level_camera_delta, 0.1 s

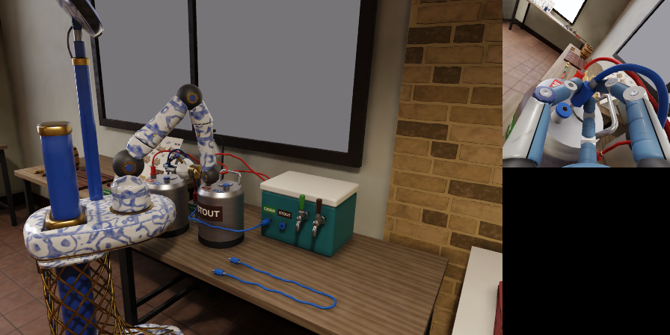R -367 409 1526, -81 -1 59, 58 -11 80, 21, tips 0 -15 150, 15 13 147, -15 15 148. Base. Camera 752, 0 26 96, 100 -1 0

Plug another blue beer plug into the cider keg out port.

R495505503501500498496t500535477i499479494m509473490 B500500500
